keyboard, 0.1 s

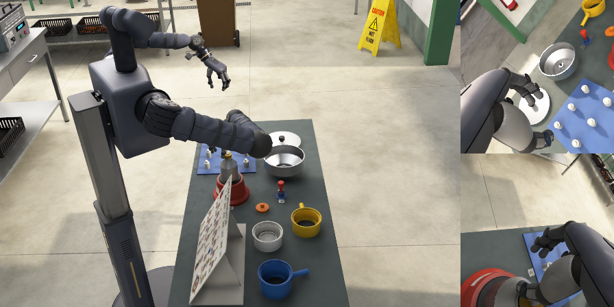R -133 1123 1698, -1 100 -1, -69 0 72, 46, tips 22 16 125, 24 77 126, 7 77 125, -10 41 66, -21 39 60. L -129 970 2016, -1 100 -2, -90 0 44, 47, tips 15 -15 124, 24 -78 126, 6 -78 126, -10 -40 66, -21 -39 60. Base. Camera 1336, -4 55 83, 100 7 0

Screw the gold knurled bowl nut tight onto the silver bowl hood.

R> d3 f1 w3 x4 thumb -1 0 0
